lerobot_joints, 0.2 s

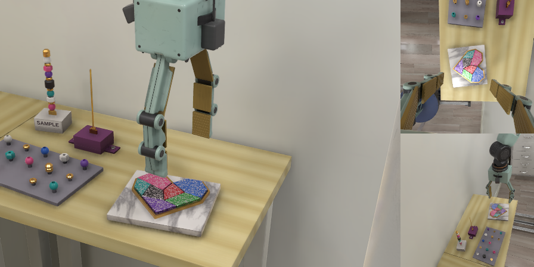R joints -45 42 102 -1 36 -38, 583 546 123, 0 -1 -100, 99 -11 0, 128. Torso joints 154. Camera -129 234 560, 82 32 -47, 38 -92 3
{"j1.pos": -44.8, "j2.pos": 41.8, "j3.pos": 102.2, "j4.pos": -0.9, "j5.pos": 36.3, "j6.pos": -38.2, "grip.pos": 73, "t1.pos": 153.7}

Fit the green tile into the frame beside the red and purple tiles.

{"j1.pos": -44.8, "j2.pos": 40.9, "j3.pos": 101.7, "j4.pos": -0.9, "j5.pos": 38.0, "j6.pos": -38.2, "grip.pos": 74, "t1.pos": 153.7}
